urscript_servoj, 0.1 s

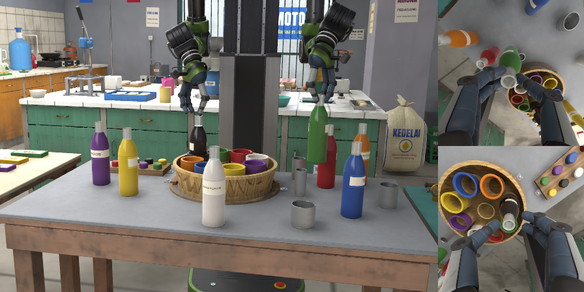R joints 5 -21 122 30 -74 130, 372 -196 995, -1 0 -100, -73 -69 1, 36, tips 0 -27 145, 12 26 147, -12 26 147. L joints 1 -3 115 29 -84 135, 483 175 1053, 1 0 -100, 67 -74 0, 13, tips 0 15 145, 12 -16 146, -12 -16 146. Torso joints 816. Base. Camera 1805 -100 1210, -97 -1 -23, -1 100 1
servoj([0.0948, -0.3742, 2.1251, 0.5232, -1.2945, 2.2631]) # right
rq_move(183) # right
set_thumb([0.000, -0.027, 0.145]) # right
set_index([0.012, 0.026, 0.147]) # right
set_middle([-0.012, 0.026, 0.147]) # right
servoj([0.0141, -0.0459, 2.0065, 0.5028, -1.4622, 2.3623]) # left
rq_move(228) # left
set_thumb([0.000, 0.015, 0.145]) # left
set_index([0.012, -0.016, 0.146]) # left
set_middle([-0.012, -0.016, 0.146]) # left
set_torso([0.816])
set_base([0.000, 0.000, 0.0000])

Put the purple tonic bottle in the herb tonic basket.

servoj([0.2982, -0.3414, 2.1159, 0.5551, -1.3400, 2.2148]) # right
rq_move(181) # right
set_index([0.012, 0.027, 0.147]) # right
servoj([-0.1378, -0.0919, 2.0762, 0.4947, -1.4792, 2.3946]) # left
rq_move(255) # left
set_thumb([0.000, 0.001, 0.140]) # left
set_index([0.012, -0.004, 0.141]) # left
set_middle([-0.012, -0.004, 0.141]) # left
